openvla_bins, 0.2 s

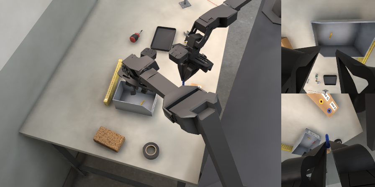R 154 -53 914, -20 78 59, 67 55 -50, 7. L 4 -17 994, 17 40 90, -84 -42 34, 34. Camera 938, -10 -53 -84

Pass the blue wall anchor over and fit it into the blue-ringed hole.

146 158 134 145 122 132 7 128 130 131 128 128 129 133
